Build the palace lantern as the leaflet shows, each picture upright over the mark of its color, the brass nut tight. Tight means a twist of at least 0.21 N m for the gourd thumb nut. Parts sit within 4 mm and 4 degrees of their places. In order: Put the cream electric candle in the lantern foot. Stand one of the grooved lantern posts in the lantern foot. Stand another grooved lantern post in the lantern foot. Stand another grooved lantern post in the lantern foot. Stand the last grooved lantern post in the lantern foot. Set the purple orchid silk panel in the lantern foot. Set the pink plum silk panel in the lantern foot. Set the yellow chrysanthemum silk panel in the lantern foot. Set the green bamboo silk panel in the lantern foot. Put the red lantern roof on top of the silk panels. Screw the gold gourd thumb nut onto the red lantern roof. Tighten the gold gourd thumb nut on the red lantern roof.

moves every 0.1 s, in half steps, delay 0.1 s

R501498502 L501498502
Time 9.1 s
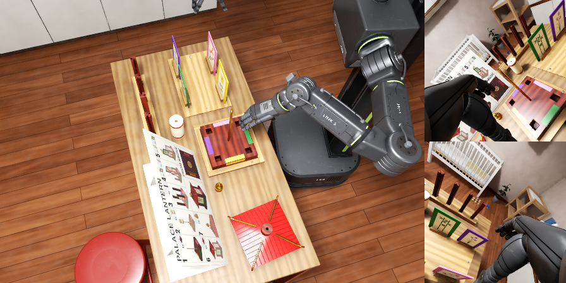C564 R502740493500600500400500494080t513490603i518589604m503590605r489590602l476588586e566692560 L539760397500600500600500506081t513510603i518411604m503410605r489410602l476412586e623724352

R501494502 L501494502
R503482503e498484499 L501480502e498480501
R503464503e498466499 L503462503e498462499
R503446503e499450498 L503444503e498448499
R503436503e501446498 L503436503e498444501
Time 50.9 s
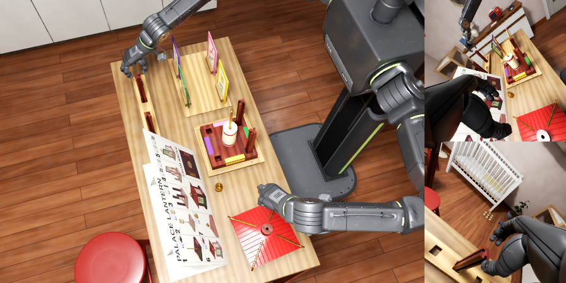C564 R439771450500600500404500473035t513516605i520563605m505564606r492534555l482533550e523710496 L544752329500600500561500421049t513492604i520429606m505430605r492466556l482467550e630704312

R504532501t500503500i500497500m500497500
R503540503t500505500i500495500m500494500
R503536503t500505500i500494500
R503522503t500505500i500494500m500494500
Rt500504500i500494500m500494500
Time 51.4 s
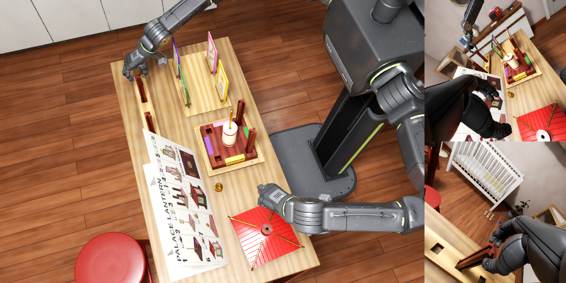C564 R439777450500600500404500473026t513520605i520558605m505559606r492534555l482533550e523713495 L544752329500600500561500421049t513492604i520429606m505430605r492466556l482467550e630704312

R503500503t500504500i500494500m500494500
Rt500504500i499494500m500494500
Rt500501500i499498500m500498500
Rt500506499i499498499m500498499
Rt501511497i499496498m500497498r500500498l500500498
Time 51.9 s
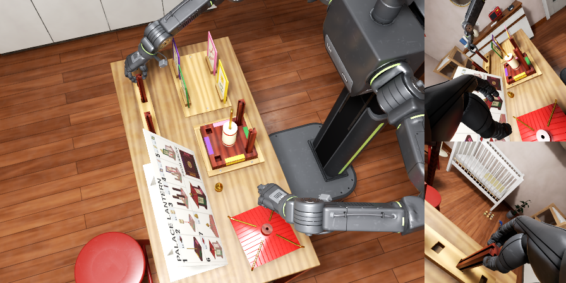C564 R439778450500600500404500473017t513522605i520552606m505552606r492534555l482533550e523714495 L544752329500600500561500421049t513492604i520429606m505430605r492466556l482467550e630704312

R501500502500498500500
Rt501511497i499494498m500494498r500500497l501500498
R503490503l501500498
R503476503r500500498e499484498
R511458499
R523444490r500500498l500500498
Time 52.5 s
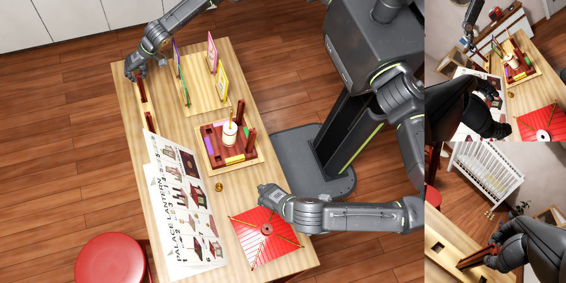C564 R439777450500600500404500472016t513524605i520552605m506552606r492534552l483533547e523713495 L544752329500600500561500421049t513492604i520429606m505430605r492466556l482467550e630704312

R548440476
R575444460
R594454451r500501498l500501499
R606466444e512440516
R609476442
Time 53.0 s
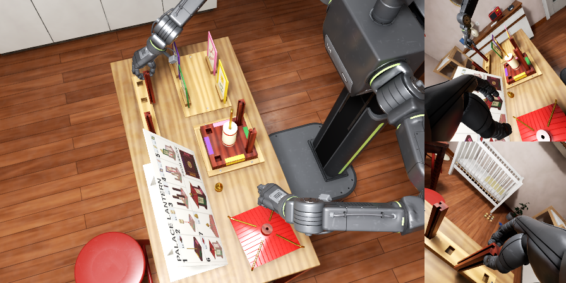C564 R450765444499600500404499472016t513524605i520552605m506552606r492534549l482533545e525700502 L544752329500600500561500421049t513492604i520429606m505430605r492466556l482467550e630704312

R611484441
R611490441501500498500i500494499r500501499l500501499
R613498441
R613504443e501478471
R613508443e500482463
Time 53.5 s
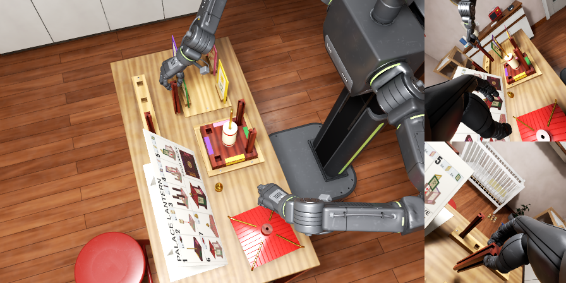C564 R474762430499600500404499472016t513524605i521552606m506552606r492535548l482534543e527691502 L544752329500600500561500420049t513492604i520429606m505430605r492466556l482467550e630704312

R608512446r499501499l500501499e499488456
R603518449e498496454
R586522459
R559524472
R535522487
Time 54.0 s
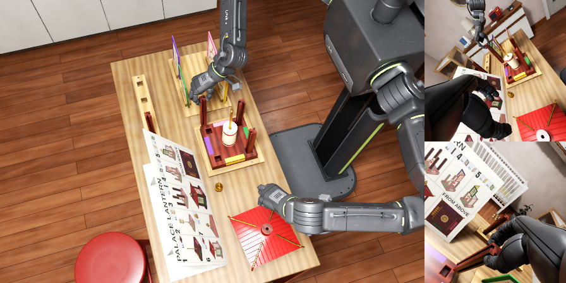C564 R497765418499600500404499472016t513524605i521552606m506552606r491536547l482535542e527688493 L544752329500600500561500421049t513492604i520429606m505430605r492466556l482467550e630704312

hold
R506504500
hold
hold
hold
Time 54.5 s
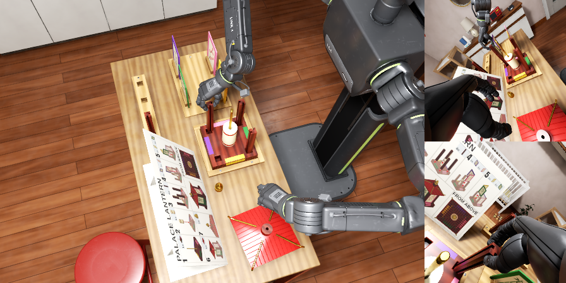C564 R501768416500600500404500472016t513524605i521552606m506552606r491536547l482536542e526690491 L544752329500600500561500420049t513492604i520429606m505430605r492466556l482467550e630704312

R499504504498502501500
R497508503498504501500
R497512503
R499512502499502502500
R501514502
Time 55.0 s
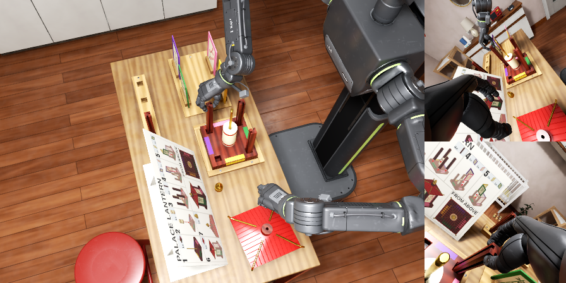C564 R501770416500600499403499474016t513524605i521552606m506552606r491536547l482536542e526691490 L544752329500600500561500421049t513492604i520429606m505430605r492466556l482467550e630704312

R501518502
R501524502
R501530502
R503528503e497516489
R503524503
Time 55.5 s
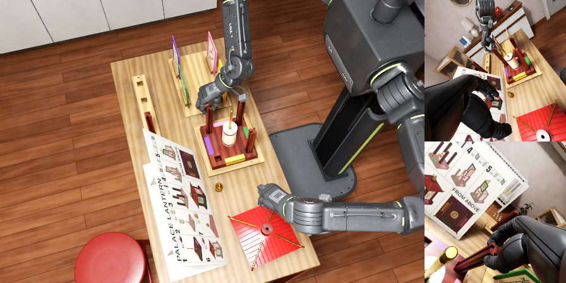C564 R501775416499600499403499474016t513524605i521552606m506552606r491536547l482536542e525694489 L544752329500600500561500421049t513492604i520429606m505430605r492466556l482467550e630704312

R501514502
R501506502
hold
hold
hold
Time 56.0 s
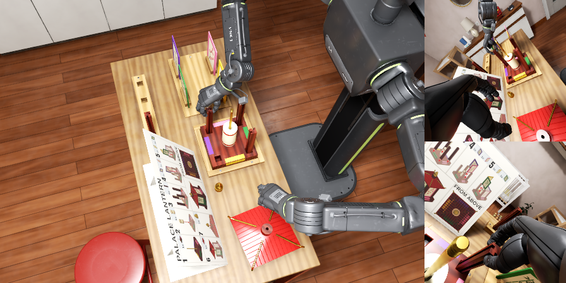C564 R501778416499600499403499474016t513523605i521552606m506552606r491536547l482536542e525696488 L544752329500600500561500421049t513492604i520429606m505430605r492466556l482467550e630704312

Rt501505499i499497499m499497499
R501498502t500499500i500499500m500499500
Ri500501500m500501500
R501496502t500499500i500502500m500502500
R501494502t500499500i500503500m500503500
R501490502t500498500i500503500m500503500
R501478502t500494500i500508500m500507500r500499503l500499503
R497466503t500499500i499503500m500502500
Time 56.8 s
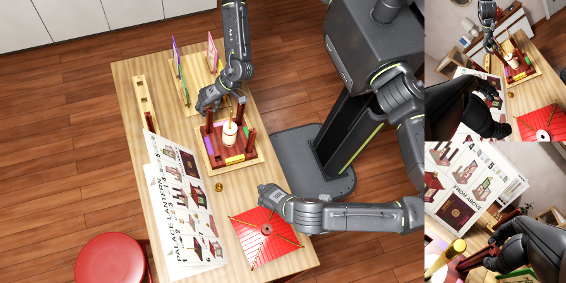C564 R501777416499600499403499474023t513520605i521555606m506556606r491536547l482535542e525695489 L544752329500600500561500421049t513492604i520429606m505430605r492466556l482467550e630704312

R475460502t500496499i499506499m500506499r500499506l501498505
R447460498i500504499r500499504l500499502e504484499
R417466492t500497500r500500503l501498503e502492492
R397476489500498500500i500502500r500500502e499506481
R387484488500498500500l501499502e495524474
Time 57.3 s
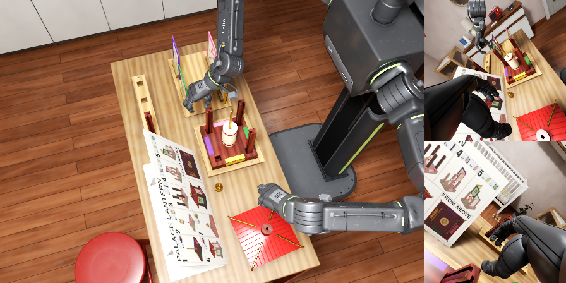C564 R490769415499600499403499474035t513515604i520563605m506563605r491534553l482533548e526692489 L544752329500600500561500421049t513492604i520429606m505430605r492466556l482467550e630704312

R382492491500498500500l500500501e494534467
R382496493500498500500r500500501e495542457
R384500494499498502500l500501501e494562453
R389504495499498502500e498572446
R399508500e503574435
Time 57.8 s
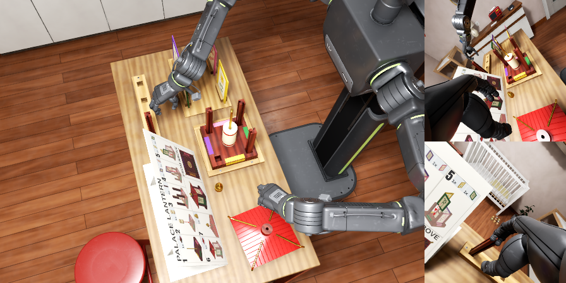C564 R464767412501600500404501472035t513515605i520563605m506563605r491534555l482533550e525699482 L544752329500600500561500421049t513492604i520429606m505430605r492466556l482467550e630704312

R424514505e507564442
R455518505e506548454
R480516505
hold
hold
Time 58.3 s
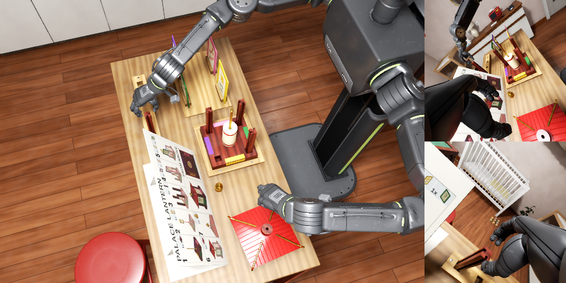C564 R450771412501600500404501472035t513515605i520563605m506563605r491534555l482533550e526712471 L544752329500600500561500421049t513492604i520429606m505430605r492466556l482467550e630704312

hold
hold
R503516503
R503532503t500503500i500497500m500497500
R503538503t500506500i500495500m500495500
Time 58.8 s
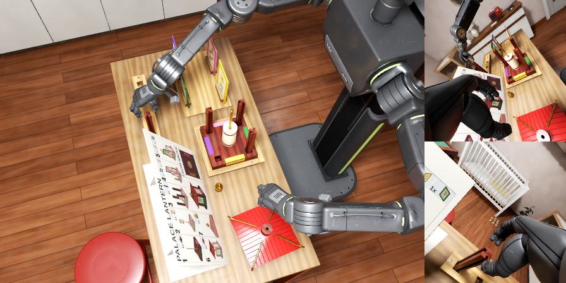C564 R450772412500600500404500472035t513515605i520563605m506563605r491534555l482533550e526712471 L544752329500600500561500421049t513492604i520429606m505430605r492466556l482467550e630704312

R503534503i500495500
R503522503t500505500i500495500m500495500
Rt500505500i500495500m500495500
Rt500505500i500495500m500495500
Rt500504500i500495500m500495500
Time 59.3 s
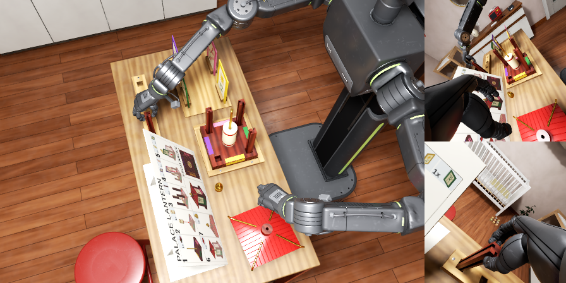C564 R450778412500600500404500472019t513523605i520555605m506555605r491534555l482533550e526717469 L544752329500600500561500421049t513492604i520429606m505430605r492466556l482467550e630704312

Rt500499500i500495500m500497500
Rt500504498i500499499m499499499
Rt501510497i499498499m499498499r500500498l500500498
Rt501512497m500498499l501500498
Rt501510498i499496499m500496499r500500498l501500498
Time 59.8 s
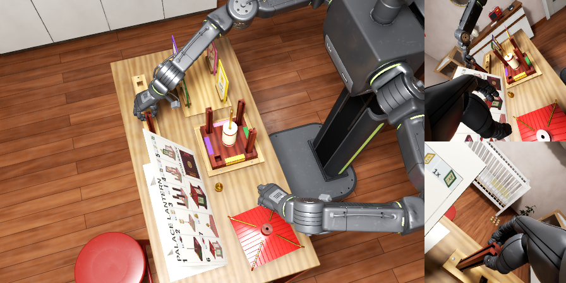C564 R450778412500600500404500472016t513524604i520553605m505553605r491534554l482533549e526717469 L544752329500600500561500421049t513492604i520429606m505430605r492466556l482467550e630704312

Rm500496498r500500498l501500498
R505498505t500508498r500500498
Rr500500498l500500498
hold
Rr500500498l500500498
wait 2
R503480503r500501498l500501498
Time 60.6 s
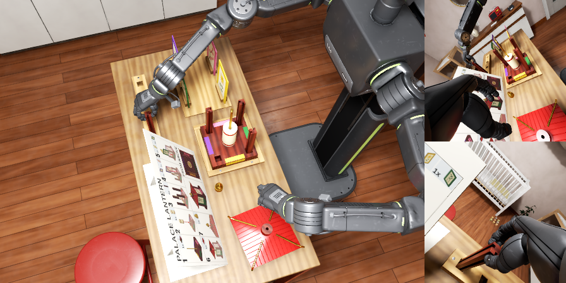C564 R450778412500600500404500472016t513525604i520554605m505554605r492534550l482533545e526717470 L544752329500600500561500421049t513492604i520429606m505430605r492466556l482467550e630704312

R505462503
R524440502500490500500
R547430502500476500500
R577428498500456500500r500501499l500501500e489434580
R599436493500438500500e494444585
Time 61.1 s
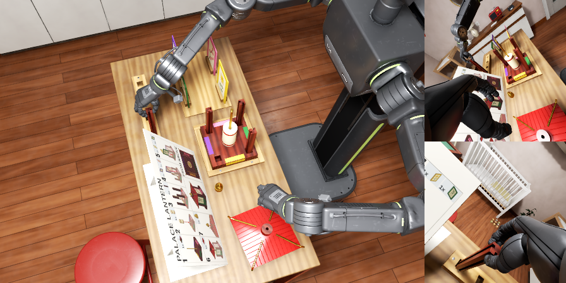C564 R453770412500600500406500467016t513525604i520554605m505554605r492535548l482534543e525710476 L544752329500600500561500420049t513492604i520429606m505430605r492466556l482467550e630704312

R607450487501426498500e498466576
R605464480499422498500e499488558
R598478474499420496500e499502535
R595488470499420498500e498516522
R592496465501420498500
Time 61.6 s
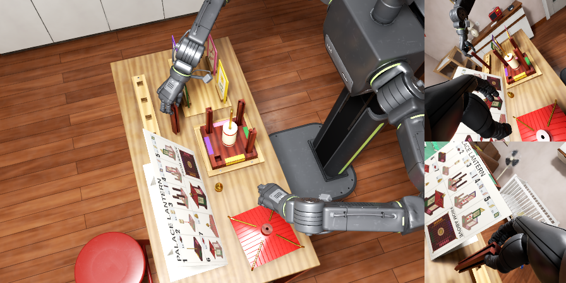C564 R475760408499600500436500423016t513525604i520554605m505554605r492536547l482535543e524702492 L544752329500600500561500421049t513492604i520429606m505430605r492466556l482467550e630704312

R591502460501420498500
R593510455499420498500
R594518451499420498500
R596526445499424498500
R592530442499432498500e504542439
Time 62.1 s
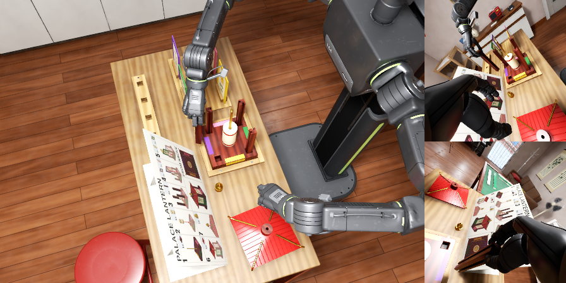C564 R495761398499600501492501400016t513525604i520554605m505554605r492536547l482535543e523709490 L544752329500600500561500421049t513492604i520429606m505430605r492466556l482467550e630704312

R573534451499452498500e505532443
R548532467498470499500
R524522486
R511508497
hold
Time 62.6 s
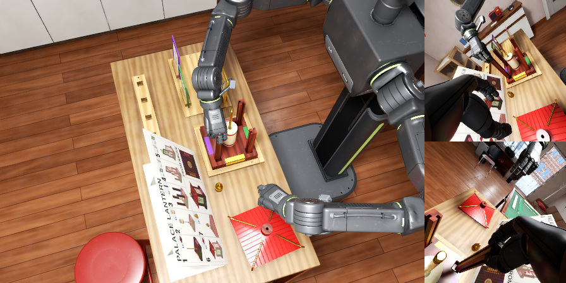C564 R509768388500600500527500404016t513525604i520554605m505554605r492536547l482535543e524716480 L544752329500600500561500421049t513492604i520429606m505430605r492466556l482467550e630704312

hold
hold
hold
hold
hold
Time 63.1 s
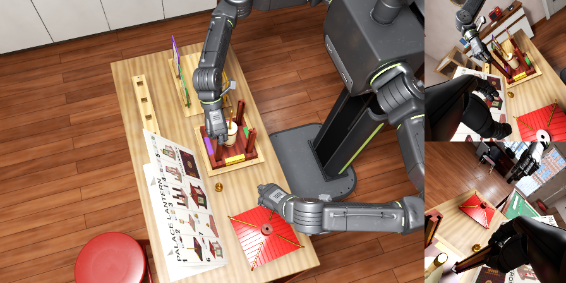C564 R509768388500600500528500404016t513525604i520554605m505554605r492536547l482535543e524716480 L544752329500600500561500420049t513492604i520429606m505430605r492466556l482467550e630704312

R499500502
hold
hold
hold
R503502505501500498500
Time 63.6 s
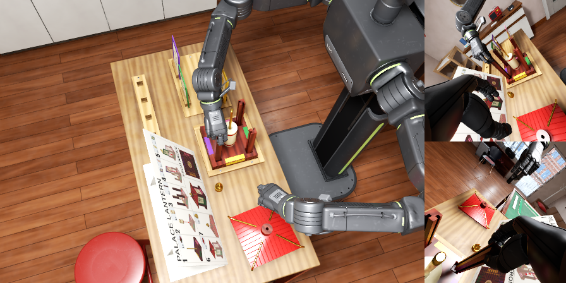C564 R509768388500600500528500404016t513525604i520554605m505554605r492536547l482535543e524716480 L544752329500600500561500421049t513492604i520429606m505430605r492466556l482467550e630704312

R505508505501498496500
R505512505
R503514505
R501514502
R501518502
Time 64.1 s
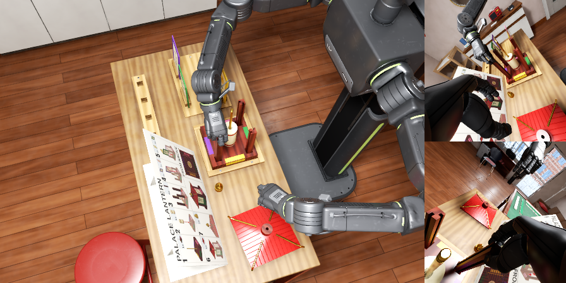C564 R509771388502600500528500404016t513525604i520554605m505554605r492536547l482535543e524718480 L544752329500600500561500421049t513492604i520429606m505430605r492466556l482467550e630704312

R503524503
R503530503
R503528503
R501522502
R501514502
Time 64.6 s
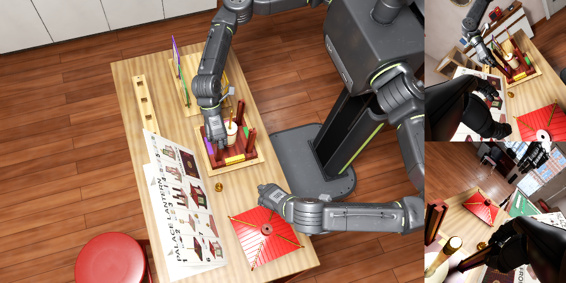C564 R510777388502600500528500404016t513525604i520554605m505554605r492536547l482535543e525721479 L544752329500600500561500421049t513492604i520429606m505430605r492466556l482467550e630704312

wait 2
Rt500506499m500497499
R501498502t500502500i500499500m500499500
Rt500499500i500501500m500501500
R501496502t500499500i500502500m500502500
R501494502t500498500i500502500m500502500
R501490502t500498500i500503500m500503500
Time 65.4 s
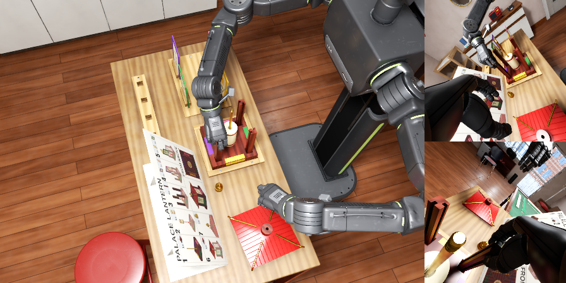C564 R509778388502600500528500404019t512523605i520555605m505555605r492536547l482535543e525722479 L544752329500600500561500421049t513492604i520429606m505430605r492466556l482467550e630704312

R503476503t500496500i500505500m500505500r500499501l500500501
R502462509500502500500t500501500i500499500m500499500r500499504l500500502
R493456535500508500500i500498500r500499503l500499503e494470538
R482460566501516498500m500497500r500499506l500499503e493468566
R472464596501528498500r500499504e494468594
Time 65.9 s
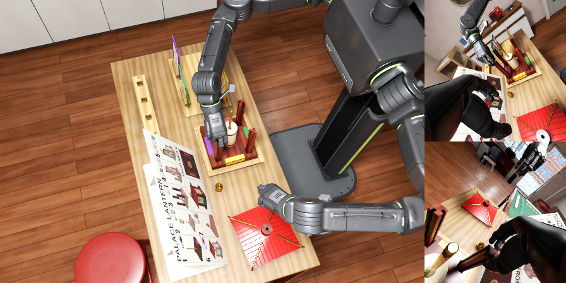C564 R509772390501600500527500404022t512522605i520557606m505556605r492535550l481535545e524719481 L544752329500600500561500421049t513492604i520429606m505430605r492466556l482467550e630704312

R466468611499536496500r500499504e500472608
R464472612499542496500r500500502l500500501e508472610
R465474609500542494500l500500501e512476601
R465476600502544494500l501499503e518476588
R466480596502544494500e521478578
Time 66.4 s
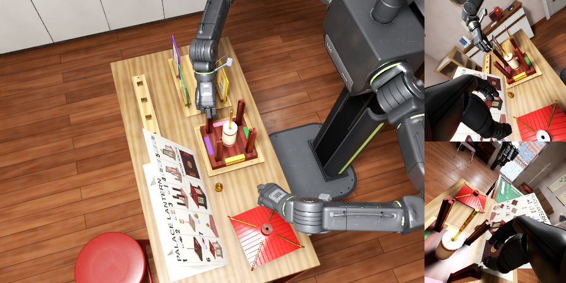C564 R502765412504600499500499400020t512523605i520556605m505555605r492534555l481534547e525712505 L544752329500600500561500420049t513492604i520429606m505430605r492466556l482467550e630704312

R465482590502544494500e523480570
R465486590499544496500e526482567
R467488586499544496500
R467490586499544496500
R467492584499544496500
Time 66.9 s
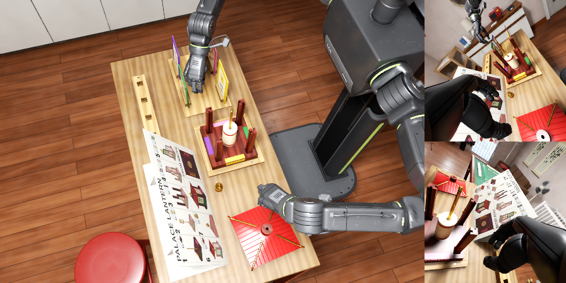C564 R494762433507600497466499406020t512523605i520556605m505555605r492534556l482533550e530707522 L544752329500600500561500420049t513492604i520429606m505430605r492466556l482467550e630705312

R467496584499544496500
R467500586497544495500
R467502586497544497500
R467506586499544498500e528500541
R464510588499544498500e528500536
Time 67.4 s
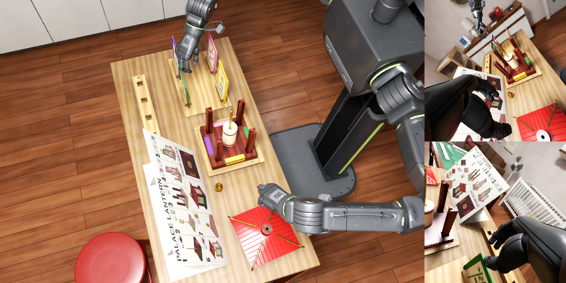C564 R486761452509599492436500423020t512523605i520556605m505555605r492534556l482533550e538707535 L544752329500600500561500421049t513492604i520429606m505430605r492466556l482467550e630705312

R464518590497544497500e528502534
R464524594497544497500
R463532598497542497500
R462538602498542499500
R464546602498540499500
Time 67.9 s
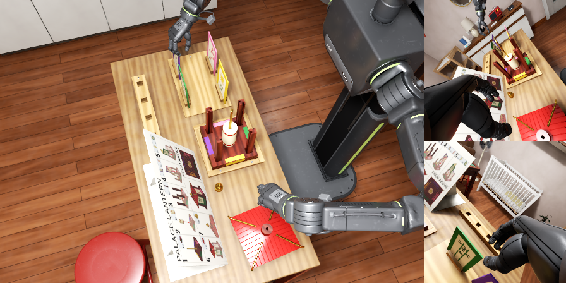C564 R477765472508599487414500450020t512523605i520556605m505555605r492534556l482533550e545709544 L544752329500600500561500421049t513492604i520429606m505430605r492466556l482467550e630704312

R471552594498534499500
R479550571498524499500
R488544546500514500500
R494528523
hold
